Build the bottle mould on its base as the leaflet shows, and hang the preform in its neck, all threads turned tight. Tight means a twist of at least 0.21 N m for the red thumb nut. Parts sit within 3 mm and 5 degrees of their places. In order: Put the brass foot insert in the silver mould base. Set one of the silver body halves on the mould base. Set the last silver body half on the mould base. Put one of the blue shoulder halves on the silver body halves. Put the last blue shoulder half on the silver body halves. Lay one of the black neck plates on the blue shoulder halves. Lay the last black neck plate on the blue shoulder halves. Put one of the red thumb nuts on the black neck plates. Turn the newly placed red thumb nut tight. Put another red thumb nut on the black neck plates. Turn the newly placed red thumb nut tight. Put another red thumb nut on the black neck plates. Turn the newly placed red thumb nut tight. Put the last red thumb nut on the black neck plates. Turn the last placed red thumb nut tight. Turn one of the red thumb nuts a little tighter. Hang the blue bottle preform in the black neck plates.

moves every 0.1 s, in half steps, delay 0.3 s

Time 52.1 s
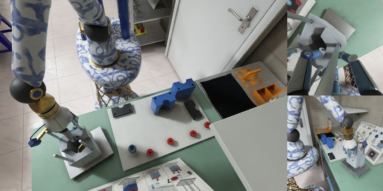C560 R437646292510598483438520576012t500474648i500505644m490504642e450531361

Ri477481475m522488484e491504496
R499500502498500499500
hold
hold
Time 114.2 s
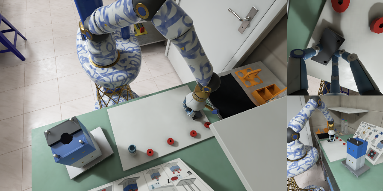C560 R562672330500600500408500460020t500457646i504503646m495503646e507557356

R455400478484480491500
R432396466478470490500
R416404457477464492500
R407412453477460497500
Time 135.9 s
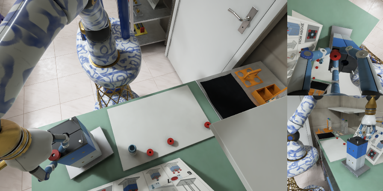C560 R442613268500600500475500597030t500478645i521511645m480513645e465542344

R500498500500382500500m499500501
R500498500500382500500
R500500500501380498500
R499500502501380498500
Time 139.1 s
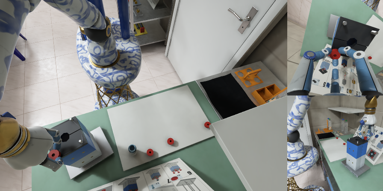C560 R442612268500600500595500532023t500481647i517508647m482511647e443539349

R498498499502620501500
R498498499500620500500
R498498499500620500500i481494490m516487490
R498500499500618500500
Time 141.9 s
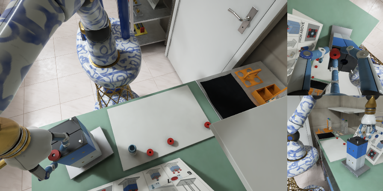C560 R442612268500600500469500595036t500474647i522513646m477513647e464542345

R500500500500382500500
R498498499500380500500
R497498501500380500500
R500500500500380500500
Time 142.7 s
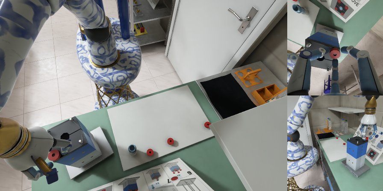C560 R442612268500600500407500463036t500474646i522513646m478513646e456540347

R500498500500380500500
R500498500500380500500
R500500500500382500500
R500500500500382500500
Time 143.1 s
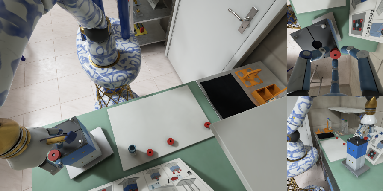C560 R442612268500600500471500404036t500474646i522513646m478513646e452539348

R500500500500382500500
R499500502500382500500
R500500500500380500500
R500498500500380500500
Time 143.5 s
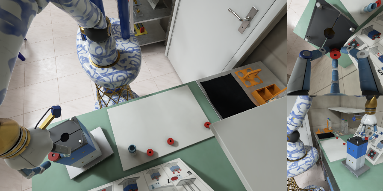C560 R442612268500600500565500424036t500474646i522513646m478513646e448539348

R500498500500382500500
R500500500498380499500t500502500i498499500m502499500
R500500500498380499500t500505500i496498500m504498500
R499500502500382500500
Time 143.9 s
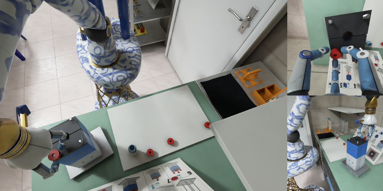C560 R442612268500600500600500493036t500474646i522513646m478513646e444540348

R500500500500382500500t500505500i496498500m504498500
R500500500500398500500t500505500i496498500m499500500
R499498502500480500500t500505500i496498500m499500500
R502500501500568500500t500504498i495497498m506497498
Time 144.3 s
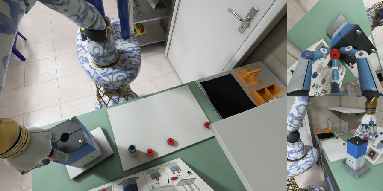C560 R442612268500600500559500581028t500478647i519511646m480512647e440540348

R502500501500610500500t500508496i490494495m514492494
R502500501500620500500t500512493i484492491m517490491
R500500500500622500500m515491492
R500498500500620500500
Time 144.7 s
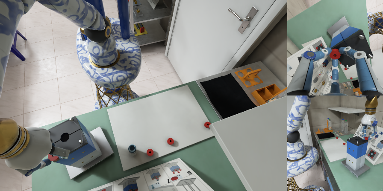C560 R442612268500600500563500578025t500480647i518510647m481511646e439540348

R500498500500620500500
R500498500500620500500t500511495i484494492
R500498500500620500500m514490493
R498498499502620501500
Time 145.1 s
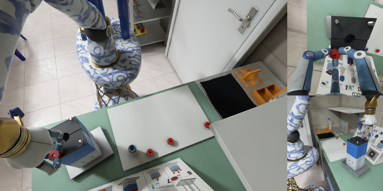C560 R442612268500600500600500499023t500481646i517509646m483511646e444539348

R498498499503618499500
R498498499500620500500
R498498499500620500500
R498498499500618500500
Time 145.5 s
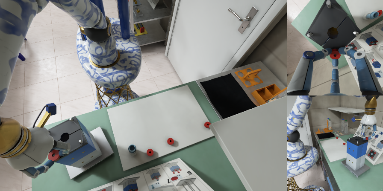C560 R442612268500600500562500421023t500481646i517509646m483511646e448539348

R498498499500618500500
R497498501500620500500
R497500501500620500500
R497500501500620500500
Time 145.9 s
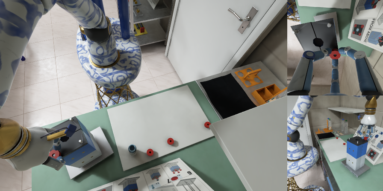C560 R443612268500600500477500403023t500481646i517509646m483510646e452539348

R497498501500620500500
R497498501500620500500i483495492
R499500502500618500500
R499500502500618500500
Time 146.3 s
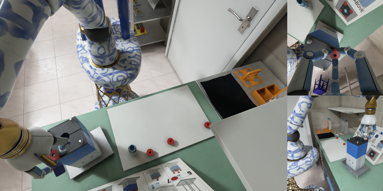C560 R442612268500600500409500458023t500481646i517509646m483510646e456540347

R499498502500620500500
R499498502500620500500t500509496i487496494m510493495
R499500502500618500500t500503499i496498498m504497498
R501500503500610500500t500499500i501500500m500501500
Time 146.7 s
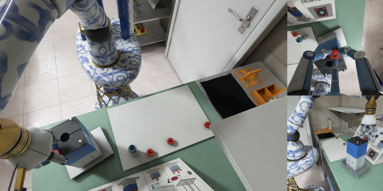C560 R442612268500600500410500544023t500481646i517509646m482510646e460541346

R501498503500570500500t500499500i501501500m499501500
Rt500498500i501502500m498501500
R500500500500504500500t500498500i501502500m498501500
Rt500497500i502502500m497501500
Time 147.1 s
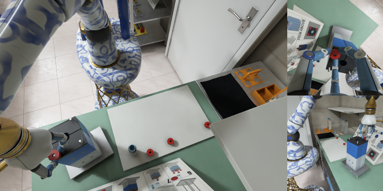C560 R442612268500600500472500596026t500479646i519509646m482511646e464542345

hold
R500500500500492500500i502501500
R500500500500450500500t500499500i501501500
R500500500500406500500t500499500i501501500
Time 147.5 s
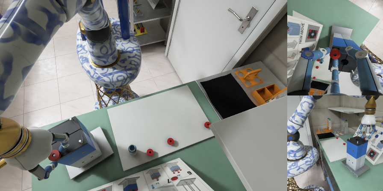C560 R442612268500600500476500597031t500476647i520511646m479512646e465542345

R497498501500384500500t500499500m499501500
R499498502500380500500
R500500500500380500500
R500500500500382500500
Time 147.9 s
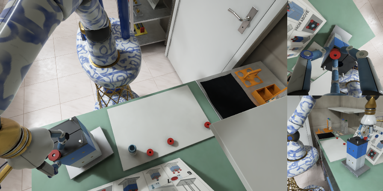C560 R442613268500600500435500576034t500475647i522512646m478512646e463541346

R500498500500382500500
R500498500500382500500
R500500500500382500500
R500500500500380500500
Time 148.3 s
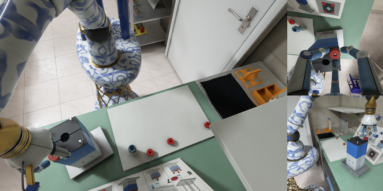C560 R442612268500600500400500496035t500474647i522512646m478513646e458540347

R498500499500380500500
R500500500500380500500
R500500500500382500500
R500498500500382500500
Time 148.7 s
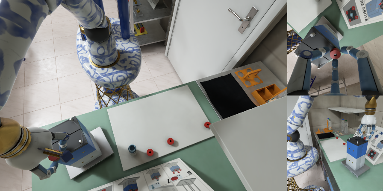C560 R442612268500600500441500419035t500474647i522512646m478513646e454539347

R500498500500382500500
R500500500500380500500
R499500502500382500500
R500500500500382500500
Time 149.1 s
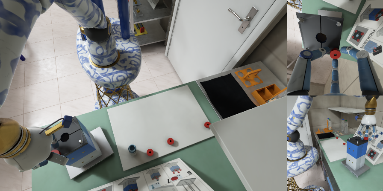C560 R442612268500600500526500404035t500474647i522513646m477513646e450539348

R500500500500382500500
R500500500500380500500
R500498500500382500500
R500498500500382500500t500503500i498499500m502499500
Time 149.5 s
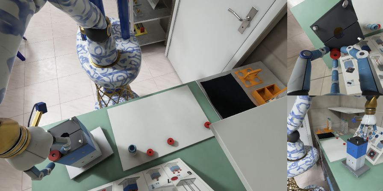C560 R442612268500600500592500460035t500474647i522513646m477513646e447539348

R500500500498380499500t500505500i496498500m504497500
R500500500498380499500t500505500
R499500502497380501500t500505500i496498500m504497500
R500500500499398502500t500505500i496498500m501500500
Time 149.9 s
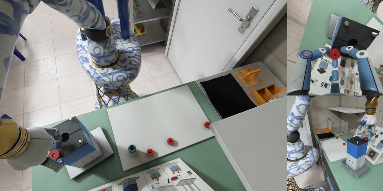C560 R442612268500600501593500537035t500475647i522512646m478513646e443540348

R500500500500480500500t500501500i496497500m500501500
R500500500501570498500t500505497i495497497m507497497
R502500501500612500500t500509495i489494494m513492494
R502500501500620500500t500514494i484492491m517488491
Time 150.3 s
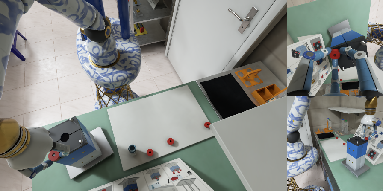C560 R442612268500600500532500595026t500480647i518511647m480511647e439540348

R500498500500618500500t500513494
R500498500502618501500i484493492
R500498500502620501500
R500498500500620500500m514488492
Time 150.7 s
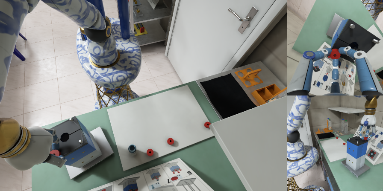C560 R442613268500600500591500542023t500481646i517509646m483511646e442540349

R500498500500620500500
R498498499500618500500
R498498499500618500500i483494492
R498498499500620500500
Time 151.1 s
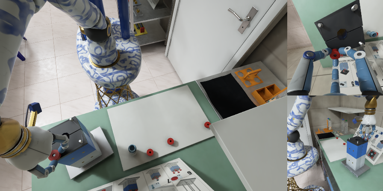C560 R442613268500600500589500455023t500481646i517509646m483511646e446539348

R498498499500620500500
R498498499500620500500
R497500501500620500500
R497500501500620500500
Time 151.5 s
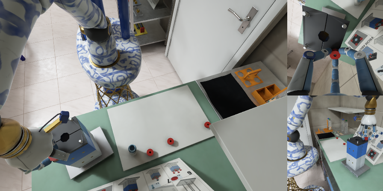C560 R443613268500600500521500402023t500481646i517510646m483511646e450539348

R497498501500620500500m514487492
R497498501500620500500
R497500501500618500500
R497500503500618500500
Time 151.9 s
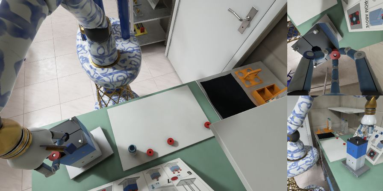C560 R443613268500600500437500422023t500481646i517510646m483511646e454539347

R498498504500620500500e512502499
R498498504500620500500
R498500504500620500500
R501500503500620500500t500510496i488495494m511491494
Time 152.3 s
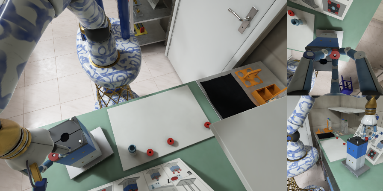C560 R442613268500600500400500501023t500481646i517510646m482510646e458540347

R501498503500618500500t500503498i496498498m504497498
R501498503500610500500t500499500i501500500m500501500
R501500503502570501500t500499500i501501500m499501500
Rt500499500i501502500m498501500
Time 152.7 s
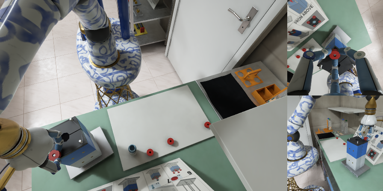C560 R442613268500600500430500572023t500481646i516510646m482510646e461541346

R500500500500504500500t500498500i501502500m497500500
Rt500497500i503502500m496501500
Rt500497500m498501500
hold
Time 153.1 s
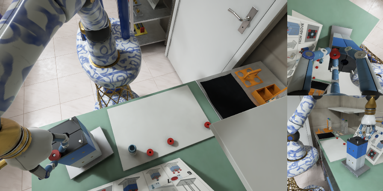C560 R442613268500600500476500597028t500478647i519511646m481512646e464542345

R500500500500492500500i502501500
R500500500500450500500t500499500
R500498500500406500500m499501500
R500498500500384500500
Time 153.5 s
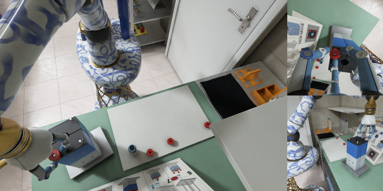C560 R442613268500600500476500597034t500475647i521512646m478512646e464542345

R500500500500382500500
R500500500500380500500
R500500500500380500500
R497498501500382500500
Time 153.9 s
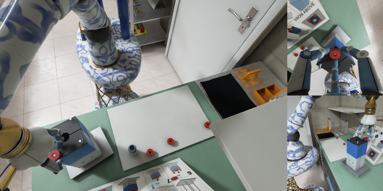C560 R442613268500600500419500559036t500474647i522513646m478513647e461541346

R498498499500380500500
R500500500500382500500
R500500500500382500500
R500500500501380498500
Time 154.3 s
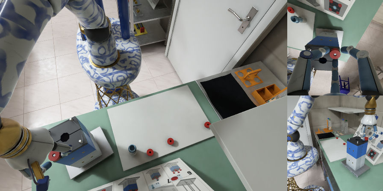C560 R442613268500600500403500474036t500474647i522513646m477513647e457540347

R500500500500380500500
R500500500500380500500
R499498502500382500500
R499500502500382500500
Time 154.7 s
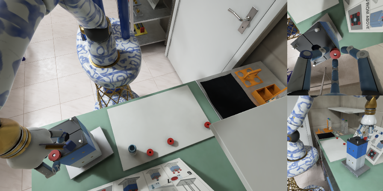C560 R442613268500600500460500408036t500474647i522513646m477513647e453540347

R500500500500382500500
R500498500500380500500
R500500500500380500500
R500500500500382500500
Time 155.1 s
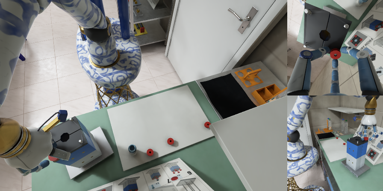C560 R442613268500600500547500412036t500474647i522513646m477513647e449539348

R500500500500382500500
R500498500500380500500
R500498500498380499500t500503500i498499500m502499500
R500500500498382499500t500505500i496498500m504497500
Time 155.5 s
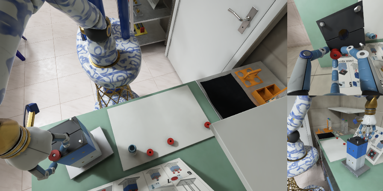C560 R442613268500600500598500481036t500474647i522513646m477513647e445540348

R500500500499382502500t500505500
R500500500499382502500t500505500i496498500m504497500
R500500500498398499500t500501500i496498500m505498500
R499500502500480500500i496497500m501501500
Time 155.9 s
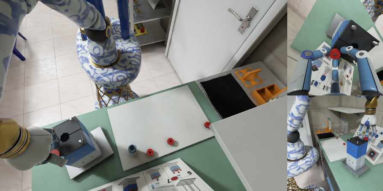C560 R442613268500600500576500565030t500478647i520512646m479512647e441540348

R500500500500570500500t500505498i496496498m506498498
R502500501500612500500t500513494i488492493m515492492
R500500500500620500500t500520490i479489486m522485486
R500500500501620498500t500520490i477489486m522484485
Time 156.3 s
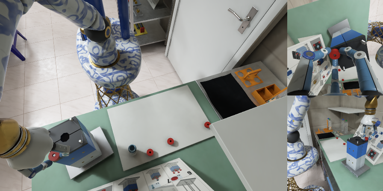C560 R442613268500600500545500589026t500479647i518510647m481511647e439541348

R500498500501620498500m521483485
R500498500502620501500m521483486
R500498500502618501500
R498498499500618500500
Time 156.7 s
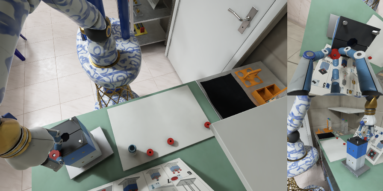C560 R442613268500600500598500521022t500481646i516509646m483512646e443540348

R498498499500620500500
R498498499500620500500m520482486
R498498499500620500500
R498498499500618500500
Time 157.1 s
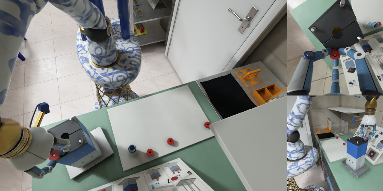C560 R442613268500600500578500437022t500481646i516509646m483511646e447539348

R497498501500618500500
R497498501500620500500
R497498501500620500500m520481486
R497498501500618500500
